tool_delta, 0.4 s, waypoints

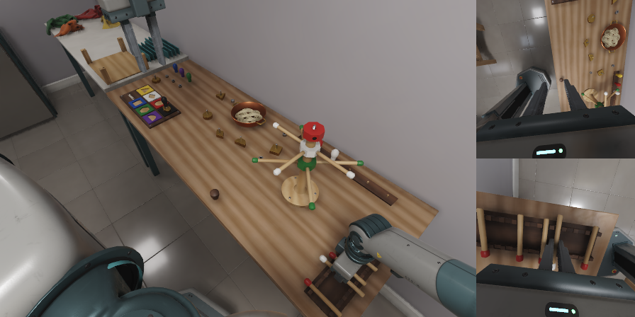R 259 777 242, 0 100 -1, -76 0 -65, 11. L -241 305 628, 0 100 0, 76 0 65, 44. Base. Camera 803, -4 74 67, 100 5 0

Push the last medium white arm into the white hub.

R492480440500500500489 L500500500500500500500 B500500500
